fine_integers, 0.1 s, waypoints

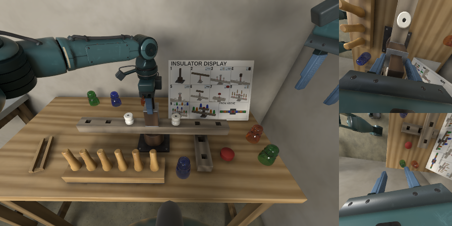R 372 -298 376, 1 1 -100, 94 35 1, 48. L 557 70 197, -1 -1 -100, 100 -1 -1, 53. Base. Head 0 40. Camera 114 0 533, 77 0 -64, 0 -100 0
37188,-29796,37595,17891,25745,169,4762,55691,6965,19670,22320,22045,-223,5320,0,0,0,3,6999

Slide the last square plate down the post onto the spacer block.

37163,-29761,37594,17743,25914,61,4762,55787,7063,19740,22322,22045,-30,6621,26,14,3,32,7017
